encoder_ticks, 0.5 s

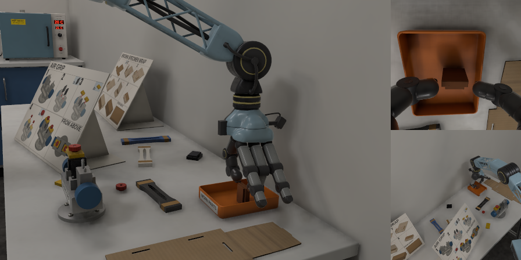R joints -22 66 -5 52 2 61 77, 915 294 52, 3 -5 -100, 53 -84 6, 44, tips 0 -35 157, 30 123 159, 0 33 160, -30 124 157. Torso joints 503. Base. Camera 955 -534 399, -18 95 -26, 98 19 2
1796,2800,1989,2639,2066,2747,2925,44,0,-35,157,30,123,159,0,33,160,-30,124,157,503,0,0,2048

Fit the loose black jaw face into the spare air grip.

1801,2743,2012,2688,2030,2767,2784,44,0,-35,158,30,126,155,0,32,160,-30,124,157,503,0,0,2048
